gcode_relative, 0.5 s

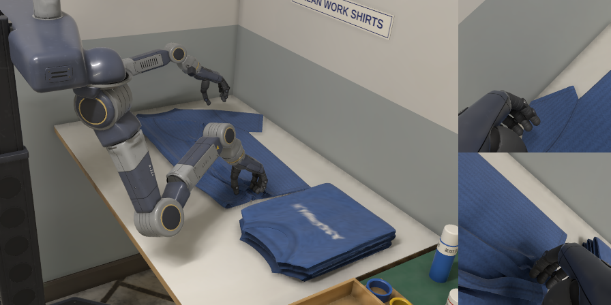R 522 -165 825, -1 0 -100, 100 1 -1, 42, tips 15 19 124, 21 75 125, 4 75 125, -13 74 122, -28 77 109. L 689 293 902, 20 -5 -98, -95 25 -21, 41, tips 15 -19 124, 21 -75 125, 4 -75 125, -12 -76 122, -27 -78 109. Base. Camera -302 -1289 1692, 49 73 -47, 85 -53 7

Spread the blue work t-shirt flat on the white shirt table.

T1 G91 G1 X1.4 Y0.4 Z1.1 A0.1 B-0.5 C0.0 S37.9
T1 M100 (thumb) -0.1 5.1 0.0
T1 M100 (index) 0.0 -4.1 0.0
T1 M100 (middle) -0.5 -3.5 0.0
T1 M100 (ring) 0.0 -6.1 0.0
T1 M100 (little) -0.1 -5.4 -0.3
